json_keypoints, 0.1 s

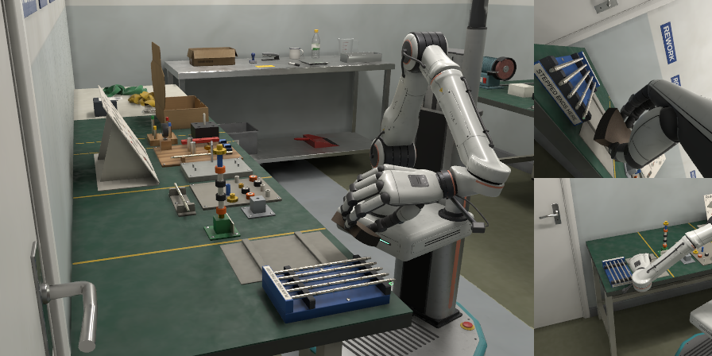R 469 277 95, 31 -64 -70, 86 -14 50, 44, tips 21 32 177, 30 98 178, 5 97 178, -18 90 173, -39 93 155. Base. Camera 1304 1076 600, -55 -77 -33, -81 58 0
{"arm": {"points": [432.2, 354.0, 179.1, 441.8, 281.7, 78.5, 496.6, 272.9, 110.5], "thumb": [20.6, 31.8, 176.9], "index": [29.6, 97.7, 178.3], "middle": [5.5, 96.7, 177.9], "ring": [-17.8, 90.5, 172.6], "little": [-39.3, 92.8, 155.3]}, "base": [0.0, 0.0, 0.000]}

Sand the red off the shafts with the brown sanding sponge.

{"arm": {"points": [431.6, 355.1, 178.6, 447.5, 281.3, 82.1, 489.5, 274.6, 106.8], "thumb": [21.3, 37.8, 176.2], "index": [29.5, 95.1, 178.5], "middle": [5.6, 94.5, 177.0], "ring": [-17.9, 91.1, 172.6], "little": [-39.1, 93.5, 155.3]}, "base": [0.0, 0.2, 0.000]}
